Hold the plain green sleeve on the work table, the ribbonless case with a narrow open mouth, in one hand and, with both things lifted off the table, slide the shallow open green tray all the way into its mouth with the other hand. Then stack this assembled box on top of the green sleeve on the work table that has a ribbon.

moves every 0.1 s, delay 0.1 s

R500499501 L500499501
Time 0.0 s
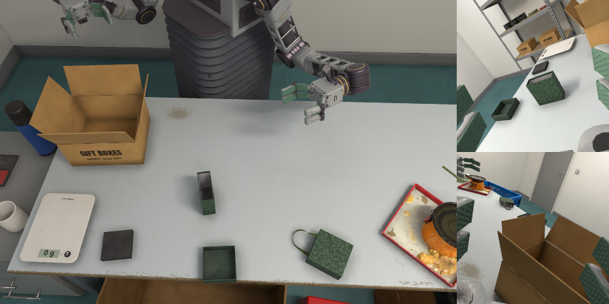C554 R388660492563507423423500437112e400713604 L549679419411507455458522588112e565715529

L500499500501499500500
L500499497502497499500
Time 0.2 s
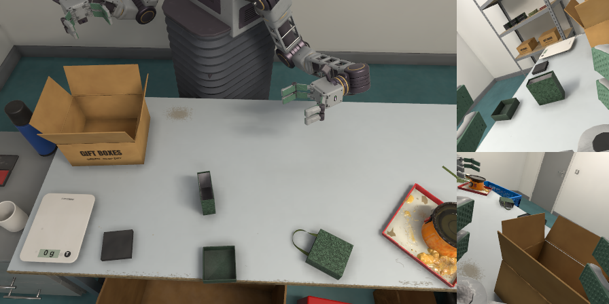C554 R388660492563507423422500437112e400713604 L549679419411507455457522588112e565715529

L500501489504494498500
L499504480506490497500
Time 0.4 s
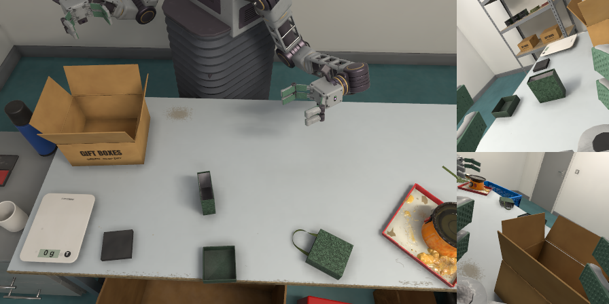C554 R388660492563507423423500437112e400713604 L549680416413510451454520586112e566715529

L496507470508488496500
L493510461509486495500
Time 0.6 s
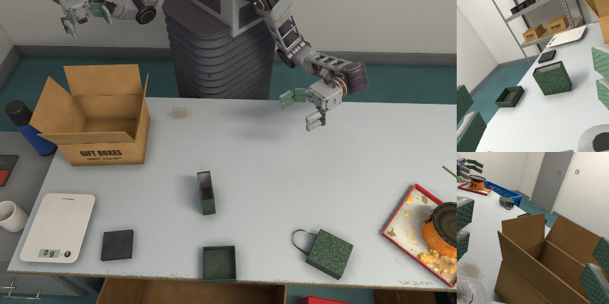C554 R388660492563507423422500437112e400713604 L548681412417514446449517584112e567715529

L491512455510485495500
L488512453510485496500
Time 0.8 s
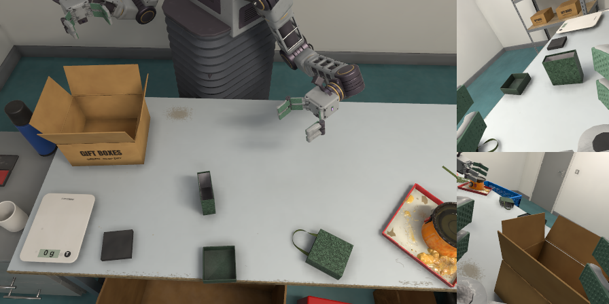C554 R388660492563507423422500437112e400713604 L546684400425523438439512578112e570714524

L485513453510485496500
L483513454510485496500
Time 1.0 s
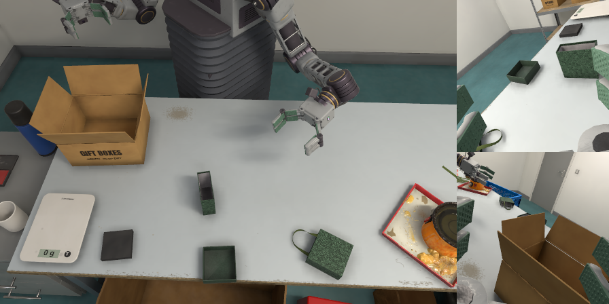C554 R388660492563507423422500437112e400713604 L543687392431528434433509574112e572714521

L481513455510485496500e502501463
L478513457510485496500
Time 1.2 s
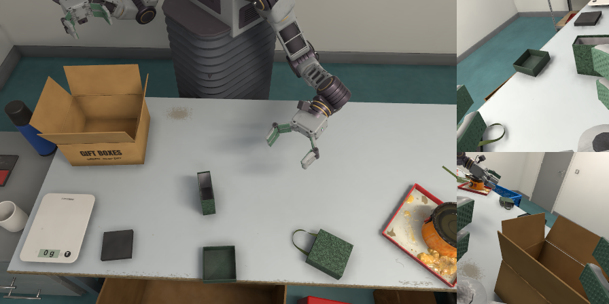C554 R388660492563507423422500437112e400713604 L539690381439536429426506567112e574714514

L476513458510484496500
L474513459511485496500
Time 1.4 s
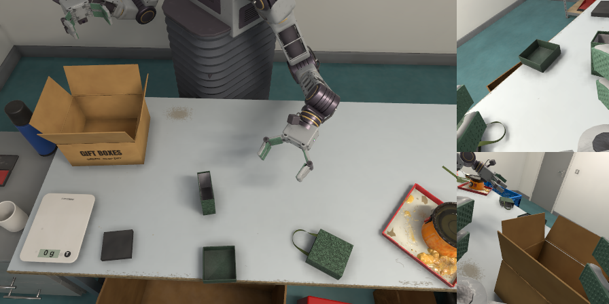C554 R388660492563507423422500437112e400713604 L533694369450545426418502557112e572715500

L476512465510487497500
L480509473507489498500
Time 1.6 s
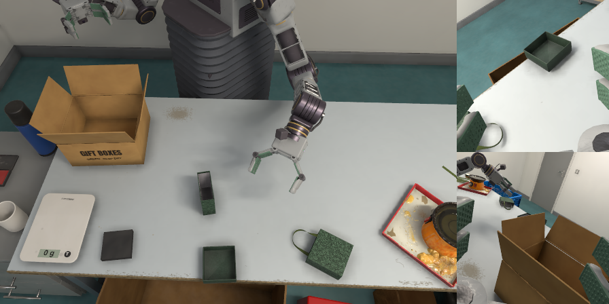C554 R388660492563507423422500437112e400713604 L527698361458552425413500549112e569715491

L482508479506491498500e474504472
L483508481506491498500e458509474
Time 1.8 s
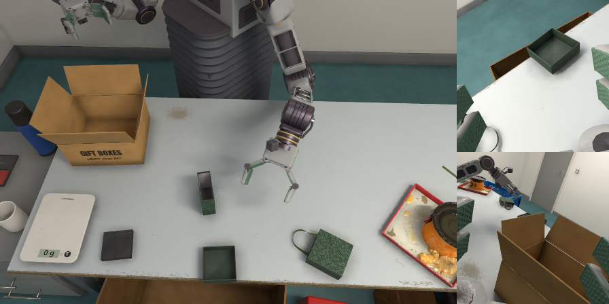C554 R388660492563507423423500437112e400713604 L525699357463555425410499544112e568715488

L482508481506491498500e447509475
L480508482507492498500e443506476
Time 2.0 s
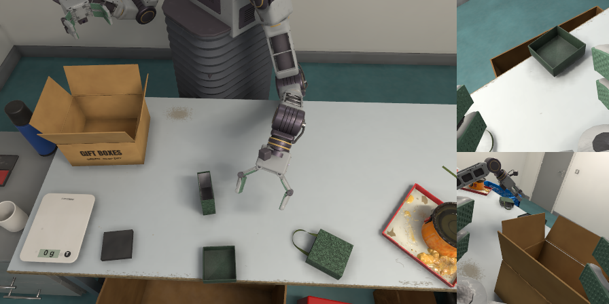C554 R388660492563507423422500437112e400713604 L521702353469559425407499538112e559717482

L480508482507492498500e444501478
R501498502 L479509482507491499500e443497479
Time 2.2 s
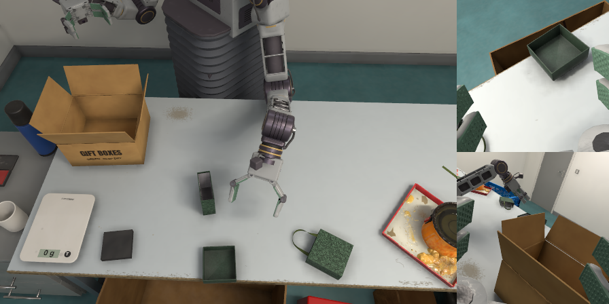C554 R388660492563507423422500437112e400713604 L516704347475564427405498531112e541718475

R501498502 L477510481507491499500e439493480
L476511481508490498500e437488481
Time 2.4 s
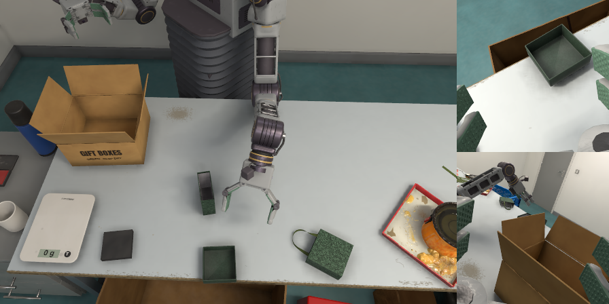C554 R388660492563507423422500437112e400713604 L512706344479567429403497526112e535718473

L475511483508490498500e438482483
L475511485508490498500e440478486
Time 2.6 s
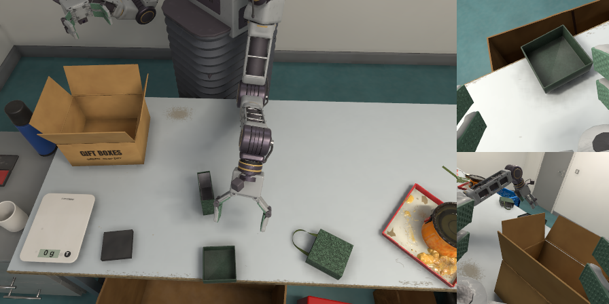C554 R388660492563507423422500437112e400713604 L505710338486572432402497517112e515713467

L476512486508490498500e442473488
L479513487507491498500e445469489
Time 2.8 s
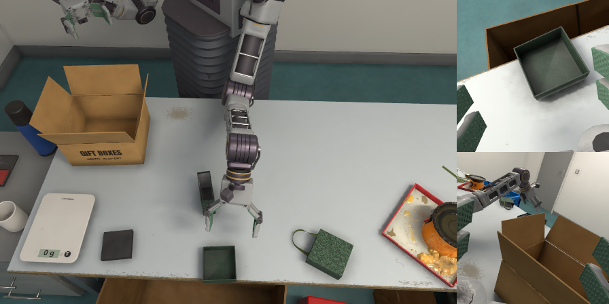C554 R388660492563507423422500437112e400713604 L501712335490576435401497512112e509711465

L481514489507491498500e449466490
L484514492507492498500e453463491
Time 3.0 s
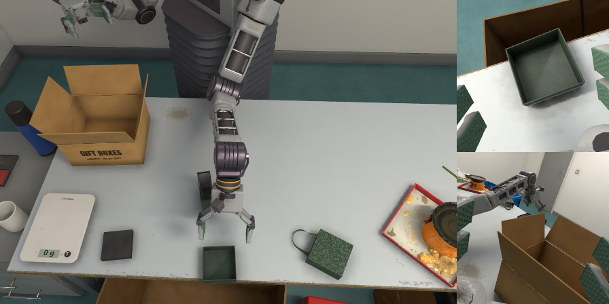C554 R388660492563507423422500437112e400713604 L496716332497580440400498503112e492700462

L488512495506493498500e463466492
L492509498505495499500e475473494
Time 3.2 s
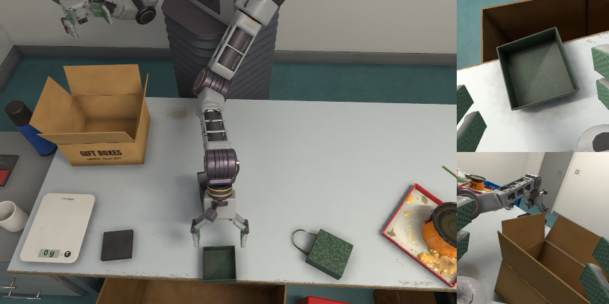C554 R388660492563507423422500437112e400713604 L494718330500582443400499499112e487696461

L496505500e487485496
hold
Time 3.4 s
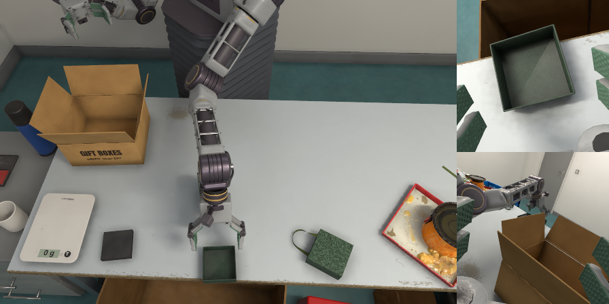C554 R388660492563507423422500437112e401713604 L492720330502584446400500496112e480689459

hold
hold
hold
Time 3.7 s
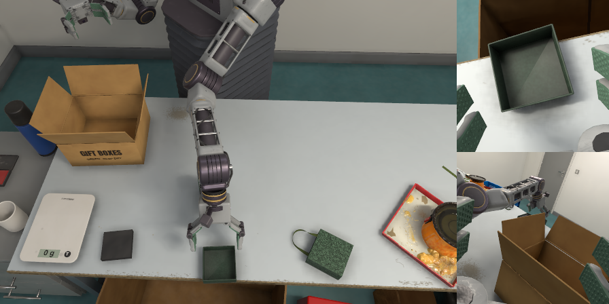C554 R388660492563507423422500437112e400713604 L492721330502584446400500496112e480689459

hold
L501497502
hold
L501497501
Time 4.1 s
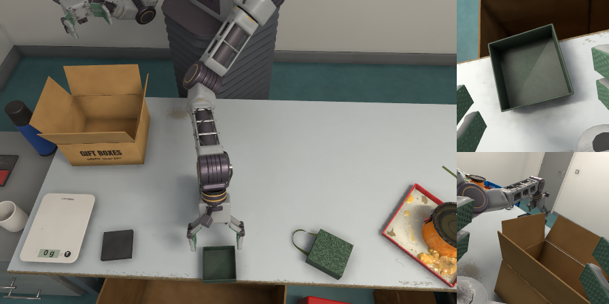C554 R388660492563507423422500437112e400713604 L492720330502584446400500496112e480689459

hold
hold
L502503501e499498499
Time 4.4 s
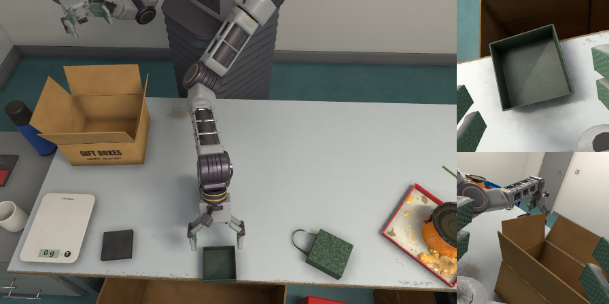C554 R388660492563507423423500437112e400713604 L492720330502584446400500496112e480689459

L503509500e498497499
L503517499e498497499
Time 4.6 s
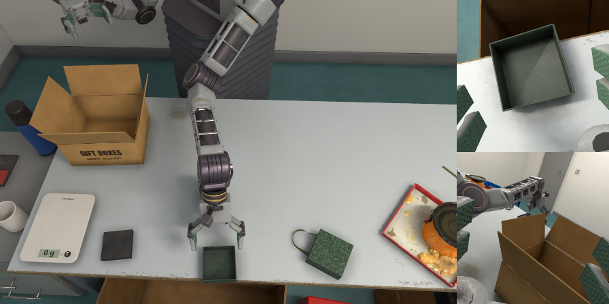C554 R388660492563507423423500437112e400713604 L493721330502584446400500496112e480689459

L504521497e501498497
L502520494e501496495
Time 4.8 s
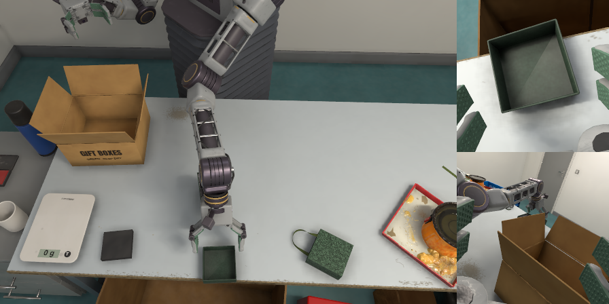C554 R388660492563507423423500437112e400713604 L494726329502584446400500496112e479688459

L502516493e500493492
L501512494e501494492
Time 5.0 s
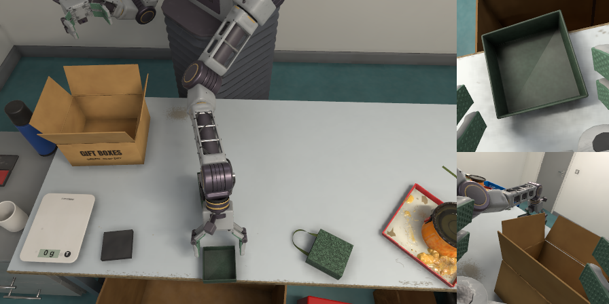C554 R388660492563507423422500437112e400713604 L494731327502584446400500496112e479687458

L501508495
hold
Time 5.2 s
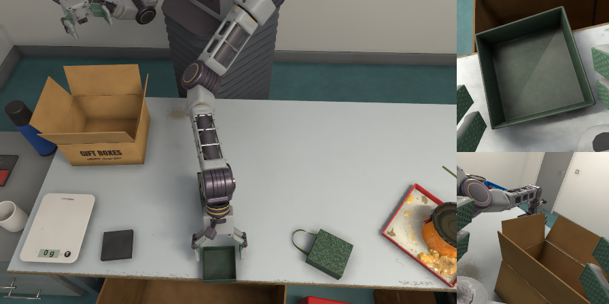C554 R388660492563507423422500437112e400713604 L494734326502584446400500496112e480686456

L500499500
L500498501500500500474
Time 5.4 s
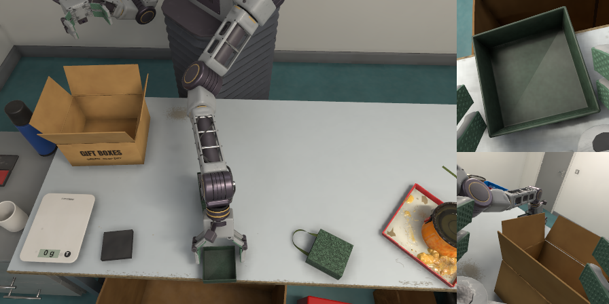C554 R388660492563507423422500437112e400713604 L494734325502584446400500496112e480686456

hold
hold
